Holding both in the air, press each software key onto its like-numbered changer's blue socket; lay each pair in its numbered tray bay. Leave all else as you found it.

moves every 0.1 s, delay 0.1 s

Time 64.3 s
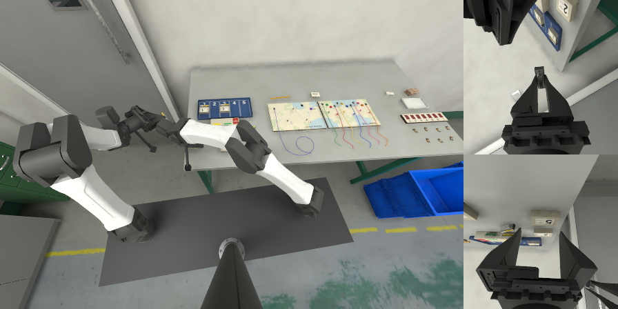C564 R453668347501576565400497505075 L426643367558523578454588508015

hold
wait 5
R503508504500501500500
R505513506500502500500
R506520505
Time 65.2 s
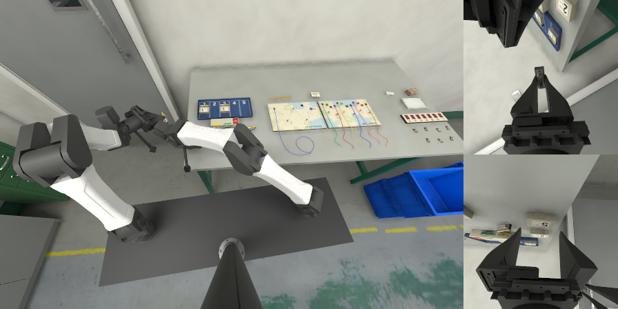C564 R452668347501575566400499502075 L426643367558523578454588508015

R505521503499502499500
R503519502
R502516501
R501511501
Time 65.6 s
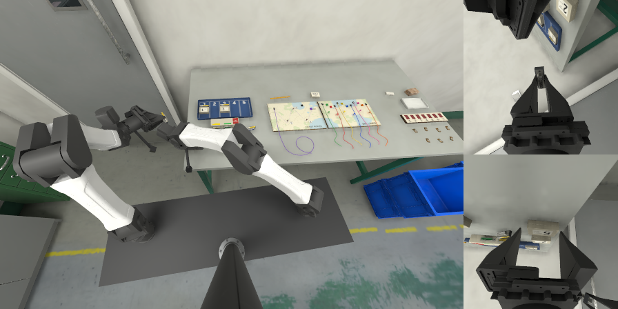C564 R453674348502576565400499504075 L426643367558523578454588508015

R501506501500500500460
R501505502500500500460
R503506501499500500460
R503506500499501499460
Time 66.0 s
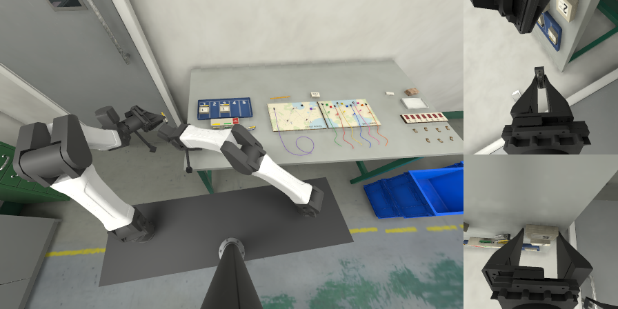C564 R453675348501575566400498504064 L426643367558523578454588508015

R503504500499501499490
R501495501500501500490
R499486502500500501490
R502480502499499501500
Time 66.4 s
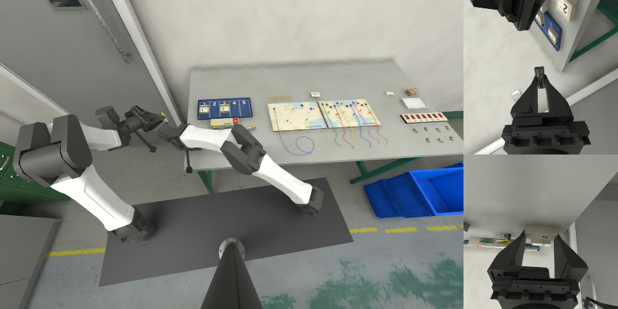C564 R453675348502575566400498504054 L426643367558523578454588508015

R505476500498496500500
R510474500496491501500
R515476500495487502500
R523480500493482502500
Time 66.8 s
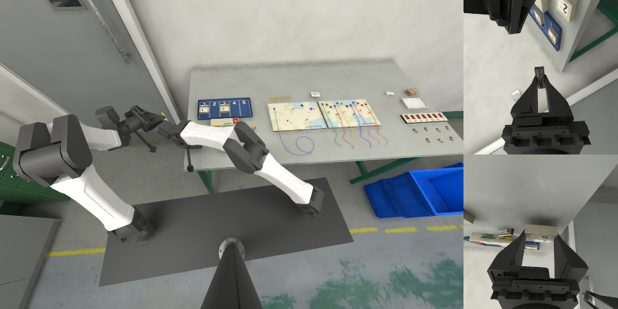C564 R454671348501577564400499502054 L426643367558523578454588508015

R529484499492478502500 L501500500
R535486498493474502500 L508499498501502500500
R537486496495471503500 L515498495501504500500
R540485495498469504500 L528498490501507500500
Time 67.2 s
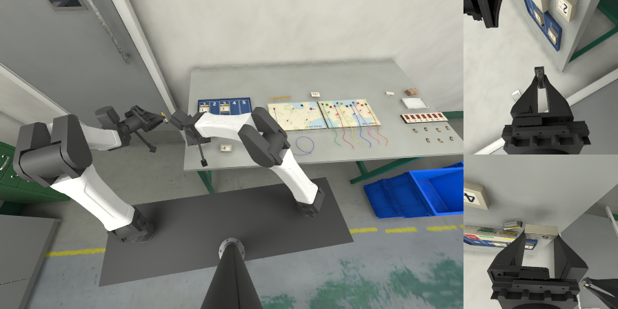C564 R462665348486582556402497480054 L426643367558523578454588509015

R542484495501466506500 L540497486501511500500
R545482496506464508500 L555496481502515501500
R546481496510462509500 L565496478502517501500
R543482496514464509500 L571496475501519500500
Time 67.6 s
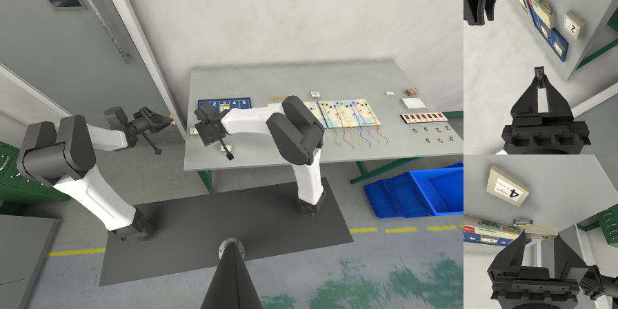C564 R478660346460581543420491441054 L438643363567523571455588514015

R539483496516467509500 L572497474501519500500
R536485496517471509500 L571499476501518500500
R534485497518473509500 L571501477500518500500
R534485497521475508500 L573501476500518500500
